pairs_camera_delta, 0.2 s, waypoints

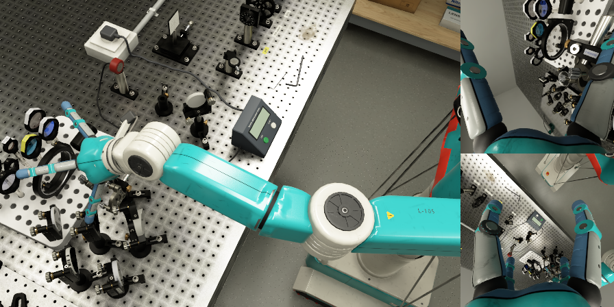R 250 -336 726, -4 49 87, -43 78 -46, 126, tips 0 -73 123, 72 0 123, 0 72 123, -72 0 123. L -288 19 774, -80 10 59, 58 -16 80, 126, tips 0 104 100, 103 0 101, 0 -104 100, -104 0 100. Camera 963, 4 -49 -87

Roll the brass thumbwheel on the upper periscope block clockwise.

R: position x=+1 y=+1 z=+0 rotation rx=+0.0 ry=-0.1 rz=+0.0 | L: position x=-6 y=+13 z=-4 rotation rx=+0.0 ry=+0.2 rz=+0.2 thumb thumb_x=+0 thumb_y=+0 thumb_z=-1 index index_x=+2 index_y=+0 index_z=-4 middle middle_x=+0 middle_y=-1 middle_z=-1 ring ring_x=-1 ring_y=+0 ring_z=-1
